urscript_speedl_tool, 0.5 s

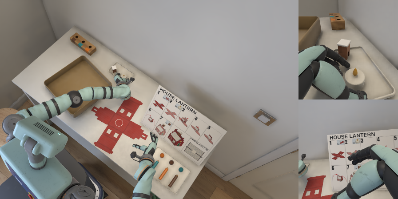R 59 1243 365, -45 63 63, 82 1 57, 81, tips 13 -10 103, 18 89 104, 3 90 105. L -58 1529 860, 38 70 61, 85 -1 -52, 36, tips 13 -6 104, 13 -72 106, 5 -36 63. Base. Camera 1549, 6 91 42, 100 -7 0

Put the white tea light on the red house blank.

speedl(in_tool([0.000, 0.000, 0.000, 0.00, 0.00, 0.00]), a=5) # right
rq_move(0) # right
set_thumb([0.000, 0.000, 0.000]) # right
set_index([0.000, 0.000, 0.000]) # right
set_middle([0.000, 0.000, 0.000]) # right
speedl(in_tool([-0.001, 0.000, 0.000, 0.00, 0.00, 0.00]), a=5) # left
rq_move(167) # left
set_thumb([0.000, -0.012, 0.002]) # left
set_index([0.000, 0.010, -0.001]) # left
set_middle([0.000, 0.000, 0.000]) # left
set_base([0.000, 0.000, 0.000])
